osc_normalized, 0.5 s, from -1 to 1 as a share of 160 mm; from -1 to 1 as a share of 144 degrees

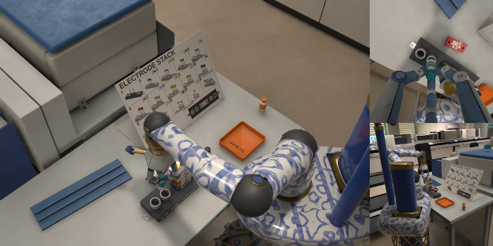R 459 -23 1000, 0 0 -100, -71 -70 0, 16, tips 0 -17 146, 13 7 146, -13 8 146. Base. Camera 446 692 2111, -5 -64 -77, -100 8 0

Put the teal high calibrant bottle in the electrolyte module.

[-0.064, 0.014, -0.093, 0.000, 0.000, 0.003, 0.99, 0.000, 0.000, 0.000, 0.000, 0.000, 0.000, 0.000, 0.000, 0.000, 0.000, 0.000, 0.000]
